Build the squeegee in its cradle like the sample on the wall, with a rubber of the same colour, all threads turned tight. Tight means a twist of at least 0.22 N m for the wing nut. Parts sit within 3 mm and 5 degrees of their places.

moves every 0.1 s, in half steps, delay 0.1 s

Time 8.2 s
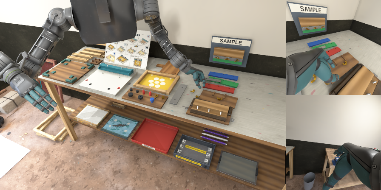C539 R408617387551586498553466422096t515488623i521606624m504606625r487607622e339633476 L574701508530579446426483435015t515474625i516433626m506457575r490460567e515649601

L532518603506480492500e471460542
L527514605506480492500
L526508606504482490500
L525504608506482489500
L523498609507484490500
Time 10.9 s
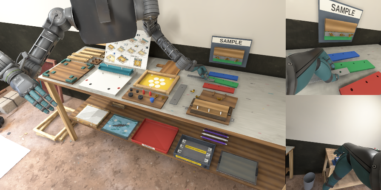C539 R408617387551586498553466422096t515488623i521606624m504606625r487607622e339633476 L593719555555576465446500416011t516472625i516436626m506457575r490460567e502641610

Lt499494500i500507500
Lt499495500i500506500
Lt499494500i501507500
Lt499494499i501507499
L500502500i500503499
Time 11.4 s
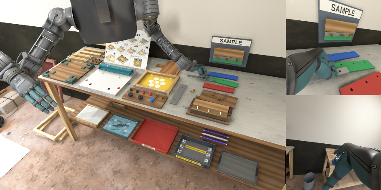C539 R408617387551586498553466422096t515488623i521606624m504606625r487607622e339633476 L593719555555576465446500416000t516464625i516444626m506457575r490460567e502641610

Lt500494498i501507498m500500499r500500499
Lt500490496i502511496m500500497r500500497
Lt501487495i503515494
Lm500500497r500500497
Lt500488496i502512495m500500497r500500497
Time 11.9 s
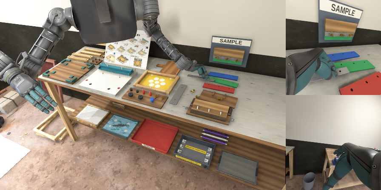C539 R408618387551586498553466422096t515488623i521606624m504606625r487607622e339633476 L593719555555576465446501416000t516465625i517445626m506457572r490460564e502641610

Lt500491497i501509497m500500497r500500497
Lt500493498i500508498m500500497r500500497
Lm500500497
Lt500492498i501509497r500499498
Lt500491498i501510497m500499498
